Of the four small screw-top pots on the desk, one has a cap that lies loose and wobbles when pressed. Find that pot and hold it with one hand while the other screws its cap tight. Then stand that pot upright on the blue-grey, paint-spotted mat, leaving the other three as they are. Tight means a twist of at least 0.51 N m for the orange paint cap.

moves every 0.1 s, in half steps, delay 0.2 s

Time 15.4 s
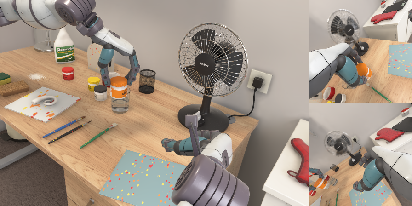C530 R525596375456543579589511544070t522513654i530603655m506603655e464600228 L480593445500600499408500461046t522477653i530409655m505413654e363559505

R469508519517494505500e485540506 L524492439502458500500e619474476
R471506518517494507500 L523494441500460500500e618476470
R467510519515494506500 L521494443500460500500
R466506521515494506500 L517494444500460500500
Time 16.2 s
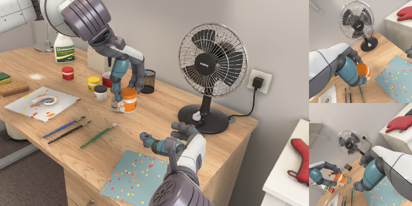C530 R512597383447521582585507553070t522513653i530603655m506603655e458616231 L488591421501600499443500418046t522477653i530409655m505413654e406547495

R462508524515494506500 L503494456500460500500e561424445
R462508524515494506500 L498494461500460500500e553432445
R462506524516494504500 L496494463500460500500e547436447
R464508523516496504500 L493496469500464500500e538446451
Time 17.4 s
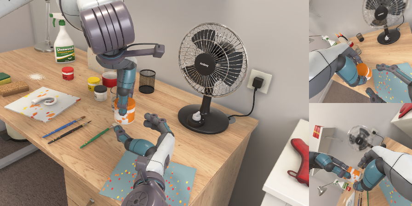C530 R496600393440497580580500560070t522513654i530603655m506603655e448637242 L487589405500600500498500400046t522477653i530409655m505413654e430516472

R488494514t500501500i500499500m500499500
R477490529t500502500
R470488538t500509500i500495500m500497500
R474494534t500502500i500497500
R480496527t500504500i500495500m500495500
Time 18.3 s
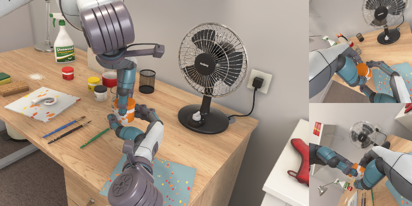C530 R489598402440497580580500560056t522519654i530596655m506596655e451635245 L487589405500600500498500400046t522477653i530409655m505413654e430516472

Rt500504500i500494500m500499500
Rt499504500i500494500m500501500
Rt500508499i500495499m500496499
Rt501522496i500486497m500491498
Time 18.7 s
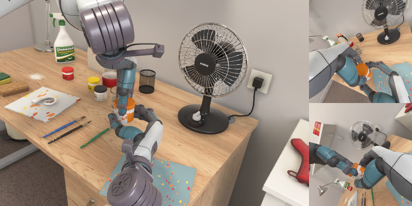C530 R489598402440497580580500560049t522523654i530591655m506594655e451635246 L487589405500600500498500400046t522477653i530409655m505413654e430516472

Rt503534491i500478494m500487497
R500500500t503535489i499477493m500488496
Rt503537489i499475493m500485496 L500498500500512500500e491492503
Rt503536489 L500498500500534500500e473472506
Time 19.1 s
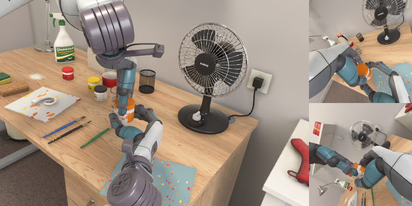C530 R489598402440497580580500560045t522525653i530590655m506592655e451635246 L487589405500600500498500400046t522477653i530409655m505413654e430516472

L500498502500558500500e449458516
L498498502500580500500
L498498500500594500500t503463490i498526493m501511497
L498500502500604500500
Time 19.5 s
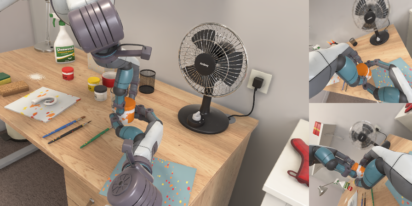C530 R489598402440497580580500560045t522525653i530589654m505592654e451635246 L487590405499600500471500404046t522478653i530410655m505413654e425511473

L500500502498606500500
L498500500498606498500e397582579
L496500499498602498500
L498500500498598500500
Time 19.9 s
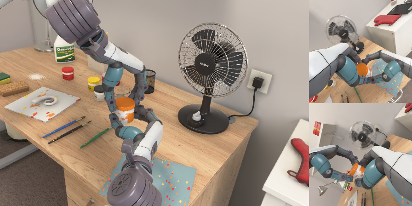C530 R489598402441497580580500559045t521525653i530589654m505592654e451635245 L487590405499600500416499446046t522477653i528409655m506413654e408517486

L498500500498594500500t501463489
L500500500498588500500e440566533
L498500500498584500500
L498500500498582502500
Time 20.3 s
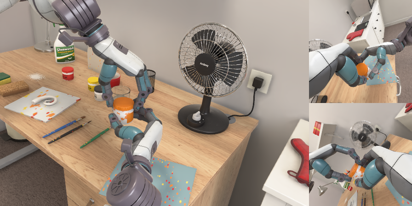C530 R489598402440498580580500560045t521524653i530588654m505591654e451635245 L487590405500600501400499510046t522477653i528409655m506413654e392532497

L500500500498580502500
L500500500498580502500
L500500500498580502500
L500500500498582502500e534502491
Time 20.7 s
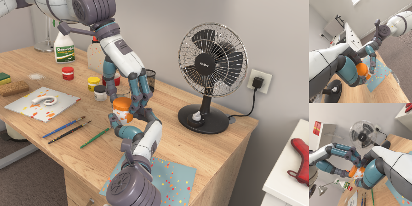C530 R488598402440498580580500560045t521525653i530589654m505591654e451635246 L487590405500600501421499561046t521477653i528409655m506412655e386539500

L500500500499584504500
L500500500499588504500t503464490m501513495
L500500500499594504500
L498500500500600502500e586486465
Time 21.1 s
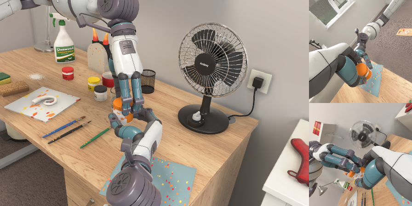C530 R488598402440498580580500560045t521525653i530589654m505591654e451635246 L487590405501600501466500594046t520476653i528409655m506412655e392539499

L500500500502604502500
L500500500502608502500
L502498500504608503500
L500498500504608503500
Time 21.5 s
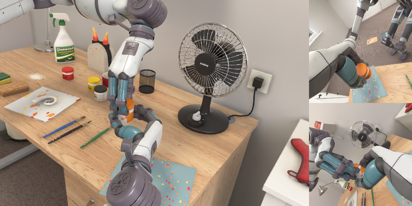C530 R489598403440498580580500560045t521525653i530589654m505591654e451635246 L487590405501600499534500594046t520477653i528409655m506412654e407536493

L500498500504608503500e590488439
L500498500504598503500
L502500500504578503500
L500498500504558501500
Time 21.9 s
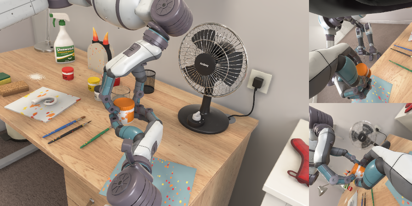C530 R489598402441497580580500559045t521525653i529589654m505591654e451635246 L487590405501600498589500546046t521477653i528409655m506412654e425532482

L500498500504546501500
R498498500500498498500 L500498502502534500500e516474478
L500500500502526500500
L500500500502520500500t499464490m501512497e506474485
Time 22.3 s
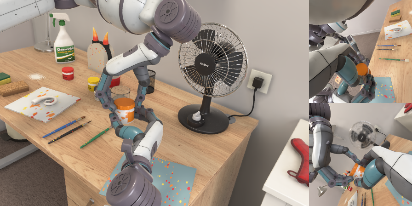C530 R489598402441497581581500559045t522525653i529589655m505591654e451635245 L487590404500600499600500509046t523477653i528409655m505413654e433531476

L500500500502518500500e504478488
L502498502500518500500e504476486
L500498502500518500500e502476488
L500498502502518500500
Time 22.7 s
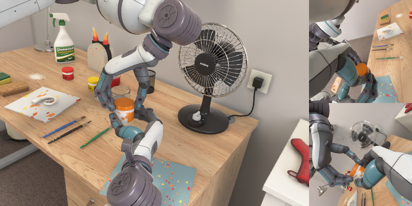C530 R489598402441498581581500559045t522525653i529589654m505591654e451635245 L487590404500600500600500495046t521477653i528409655m505412654e434526473

L500498500502518500500
L500500500500516500500
L500500502500512500500
L500498502500510498500t497463489i502527493
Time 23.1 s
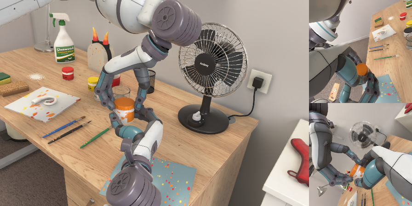C530 R489598402441498581581500559045t522525653i529589654m505591654e451635245 L487590404500600500599500484046t523477653i528409655m505413654e435523471

L500498502502510498500
hold
Rt502538489m501488497 L502500500500508500500
L502500502500510500500t495464490
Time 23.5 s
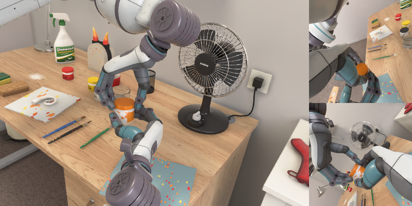C530 R489598402442498581581500558045t522524653i529589654m505590654e451635245 L487590404500600500598500479045t524477653i530409655m505414654e435522470

L500498502500510500500
L500498502500510500500
L500498502500510500500
L500500502502510500500t493464490
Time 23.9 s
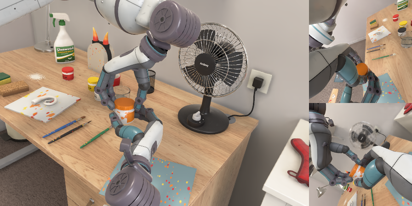C530 R489598402442498581581500558045t522524654i529589654m506590654e451635245 L487590404500600500597500476045t525477653i530409655m505414654e436522470

R500500500500500500500 L500500500500498500500
hold
hold
hold
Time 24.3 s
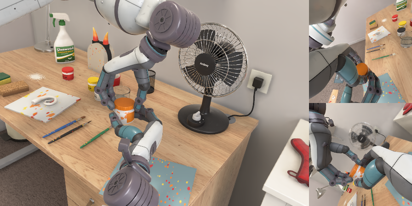C530 R489598402444498583583500556045t522524654i529588654m506590654e451634244 L487590404500600499597500476045t524477653i530409655m505414654e436522470

hold
Rt501527493i500484496m500492498 Lt493463489i499526493m502511496
Rt500508499i500495499m500498500
Rt500499500i500501500m500501500
hold
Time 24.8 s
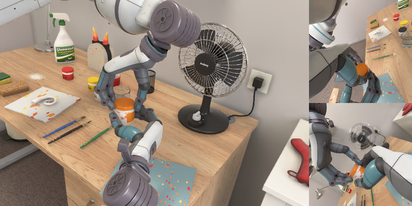C530 R489598402444498583583500556045t522524654i530588654m506590654e451634244 L487590404500600499597500477045t524477653i530409655m505414654e436522470

Ri500501500m500501500
Rt500501500i500501500m500501500 L500498500500504500500t503464491m501514496
Rt500499499i500503500m500504500 Lt508465491i499524493
Rt500497499i500505500m500505500
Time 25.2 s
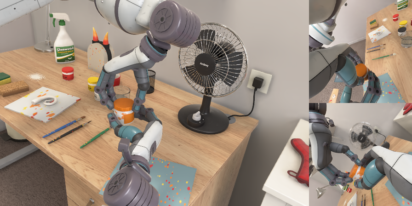C530 R489598402443498582582500557050t521520654i530589654m506591654e451634244 L487590404500600499597500476045t511476652i530411655m507411655e436522470

Rt500498499 Lt511464491i499523494m500515495
Rt500501500m500501500 L500500500
R503500494t500499500i500504500m500502500
R516502478t500496500i500507500m500506500 Lt509463491
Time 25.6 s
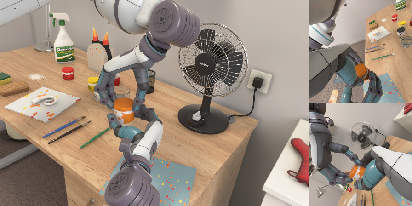C530 R489598402442498582582500558056t521518653i530594654m506596654e451635245 L487590404500600499597500474045t512477652i530411655m507411655e436522470

R531504454t500492500i500509500m500509500 L502502500
R547508430t500490500i500510500m500510500 L506516501500496500500t509463491
R551512417500502500500 L514536502500490500500
R544516414500504498500 L532564501500478500500
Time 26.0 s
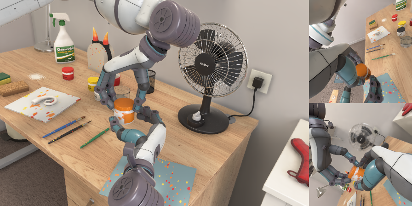C530 R492598398442498582582500558066t521515653i530601654m506602654e450635243 L487590404500600499597500474046t516478653i530411655m507412654e436522470

R531520418498506498500 L549584496500470500500t508462490i499524493m500512496
R512520435498506498500e469504453 L561594485500466500500
R499520455500506498500e472504459 L560594477500468500500
R486516474500506498500e476506470 L548596477500472498500
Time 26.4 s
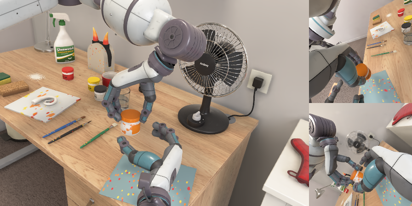C530 R501601382444499583583499556080t521508653i530608654m506608654e443638235 L493602405499600499599500487046t518478653i530411655m506413654e440527468

R482512485500504498500e479506479 L533596481500476498500
R485508494500504498500 L520588489500482498500
R488506498500502498500 L511574494500486498500
R492504499 L505556497498490498500
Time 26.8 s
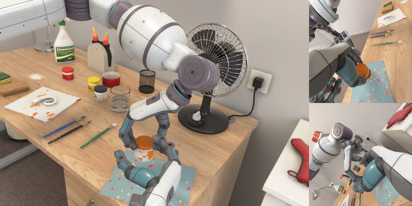C530 R499605375448500585585498552080t521508653i530608654m506608654e438638227 L503621401499600500600501508046t520478653i530411655m506413654e448536462

R496502497 L500538498498494498500
L500518500
hold
hold
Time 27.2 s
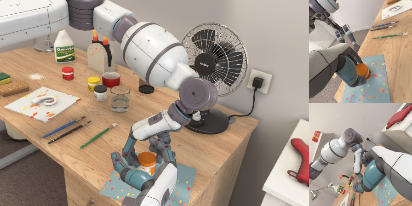C530 R498605374449500586586497551080t521508653i530608654m506608654e437639226 L504633400499600500599501515046t520478653i530411655m506413654e450541461

hold
L500500500t507462489
R500500500500502500500 L500504500
L500508500
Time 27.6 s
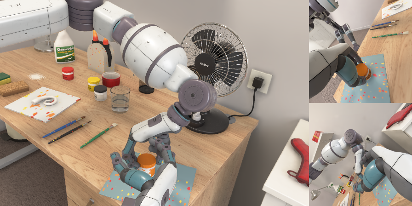C530 R498605374449500586586498551080t521508653i530608654m506608654e437639226 L504634400500600500599500515046t520478653i530411655m506413654e450542462

L500510500
L500510500
R500500500 L500498500
hold
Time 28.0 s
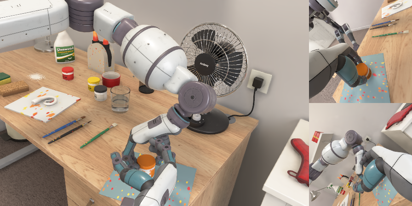C530 R498605374450500586586497550080t521508653i530608654m506608654e437639226 L504636400500600500599500515046t523477653i530410655m506413654e451542461

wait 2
Lt503463490i499526493
hold
L500500500t502470493i499521495m500509498
Lt501488498i500508498m500503499
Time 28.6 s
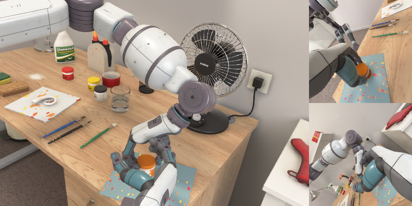C530 R498605374450500586586497550080t521508653i530608654m506608654e437639226 L504635400500600500599500515046t523478653i530410655m506413654e451542461

Lt501500500i501500500m501500500
Lt500501500i501499500m500499500
hold
Lt500500499i500499500m500499500
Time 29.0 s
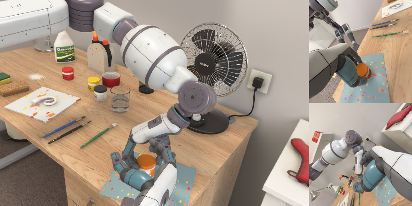C530 R498605374450500586586497550080t521508653i530608654m506608654e437639226 L504635400500600500599500515049t523480653i530408655m506412654e451542461

Lt500501500i500498500m500497500
Lt500503500i499495500m500493500
Lt499501500i499497500
L500494500t499502500i500496500m500494500
L500484500t499504500i500494500m500493500
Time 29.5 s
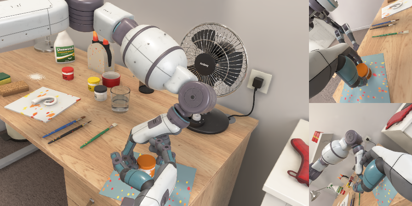C530 R498605374450500586586497550080t521508653i530608654m506608654e437639226 L504635400500600500599500515055t523482653i530405655m506408654e451542461

L500468500t499507500i500491500m500491500
L498452500t500510500i500490500m500489500
L498436500t500510500i500491500m500490500
L500426500
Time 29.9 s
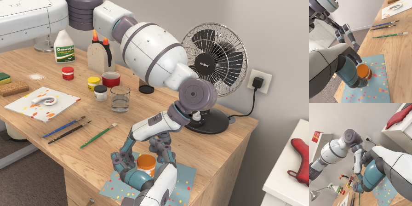C530 R498605374450500586586498550080t521508653i530608654m506608654e437639226 L504632400500600500599500515067t522486653i530398655m506399654e450541462

L500428500t500503500
L500438500
L500452500
L500462500
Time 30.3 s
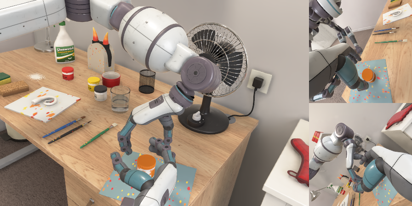C530 R498605374450500586586497550080t521508653i530608654m506608654e437639226 L504618400500600500599500515086t522495653i530389655m506389654e448534463

L500480500
L500492500
hold
hold
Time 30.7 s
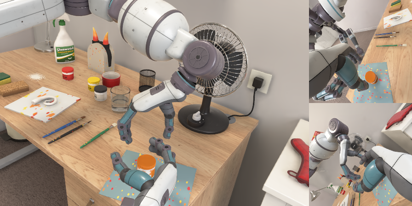C530 R498605374450500586586497550080t521508653i530608654m506608654e437639226 L504611400500600500599500515086t521496653i530389655m506389654e446531463

hold
hold
hold
hold
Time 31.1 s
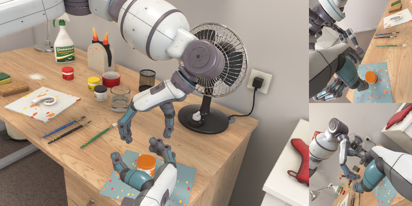C530 R498605374450500586586498550080t521508653i530608654m506608654e437639226 L504610400500600500599500515086t521496653i530389655m506389654e446531463

hold
hold
hold
hold
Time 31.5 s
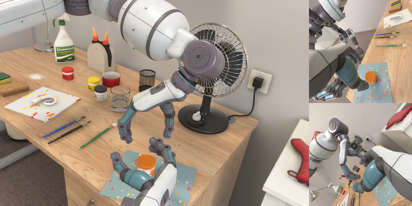C530 R498605374450500586586497550080t521508653i530608654m506608654e437639226 L504610400500600500599500515086t521496653i530389655m506389654e446531463

done
